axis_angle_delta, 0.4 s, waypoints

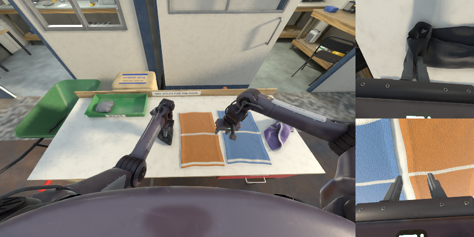R 462 -256 960, 9 0 -100, 4 100 1, 50. L 492 76 885, -35 10 -93, 89 -27 -37, 6. Base. Head 0 54. Camera 129 -2 1568, 58 0 -81, 0 -100 0

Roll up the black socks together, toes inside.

right position: 0.0 0.0 0.0
left position: 2.4 -0.2 -1.5; rotation: 0.17 0.56 0.81 9.7; gripper: 0.4
base: 0.0 0.0 0.0
